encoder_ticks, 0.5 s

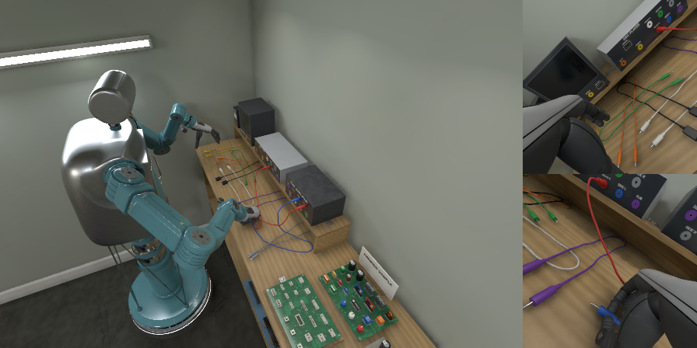R joints 66 61 -93 115 28 -44 78, 463 -219 817, -2 20 -98, 100 8 -1, 0, tips 18 36 105, 19 56 107, 7 44 66. L joints 28 29 -10 141 27 -115 32, 415 240 986, 0 0 -100, -100 0 0, 96, tips 15 12 123, 21 -106 124, 4 -106 125. Torso joints 306. Base. Camera 219 -1002 1743, 29 73 -62, 92 -40 -4
2797,2740,995,3354,2366,1546,2937,0,18,36,105,19,56,107,7,44,66,2367,2382,1929,3657,2357,735,2415,96,15,12,123,21,-106,124,4,-106,125,306,0,0,2048

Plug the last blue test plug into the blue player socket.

2926,2728,1048,3439,2519,1328,3006,0,19,45,101,21,46,102,7,45,62,2366,2383,1929,3657,2357,736,2415,96,15,12,123,21,-106,124,4,-106,125,306,0,0,2048
